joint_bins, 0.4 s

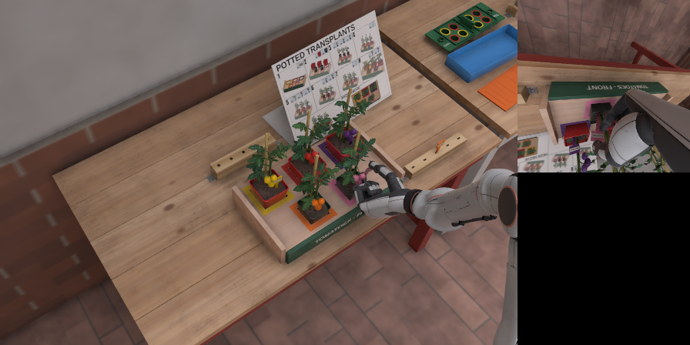R joints 22 38 117 106 44 61, 729 -133 928, 99 -8 -13, -6 56 -82, 10, tips 22 43 176, 22 86 178, 9 64 91, -14 60 81, -31 58 74. Torso joints 595. Base. Camera 56 461 2119, 54 -21 -82, -37 -93 0

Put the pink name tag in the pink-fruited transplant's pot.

127 131 127 131 129 125 0 128 126 128 128 129 128 128 127 131 128 127 131 128 127 130 128 128 128 128
